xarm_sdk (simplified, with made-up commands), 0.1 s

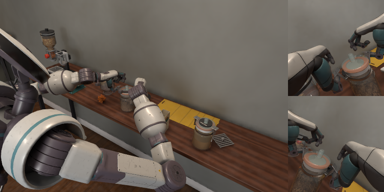R 814 -41 143, 44 31 -84, 81 26 52, 30, tips 24 23 133, 24 93 135, 8 54 93. L 809 104 143, 48 -28 -83, -83 19 -53, 29, tips 25 -24 134, 24 -92 135, 9 -54 93. Base. Camera -144 -691 834, 72 46 -53, 55 -84 2
right.set_servo_cartesian([813.7, -41.0, 142.7, 148.4, -8.3, 112.6])
right.set_gripper_position(211)
right.move_thumb(23.8, 23.5, 133.1)
right.move_index(24.4, 92.6, 134.9)
right.move_middle(7.9, 54.3, 92.6)
left.set_servo_cartesian([809.1, 104.5, 143.2, -147.5, -8.0, -107.9])
left.set_gripper_position(207)
left.move_thumb(24.5, -23.7, 133.6)
left.move_index(24.4, -92.3, 135.1)
left.move_middle(8.7, -54.0, 92.7)
base.move(0.0, 0.0, 0.0)

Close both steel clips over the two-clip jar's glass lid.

right.set_servo_cartesian([813.5, -34.4, 149.0, 148.4, -8.3, 112.6])
right.set_gripper_position(210)
right.move_thumb(24.1, 24.0, 133.6)
right.move_index(24.2, 92.8, 134.9)
right.move_middle(7.9, 54.2, 92.4)
left.set_servo_cartesian([809.3, 97.2, 149.5, -147.4, -8.0, -108.0])
left.set_gripper_position(204)
left.move_thumb(23.7, -24.5, 132.6)
left.move_index(24.4, -91.9, 135.1)
left.move_middle(8.8, -54.7, 92.5)
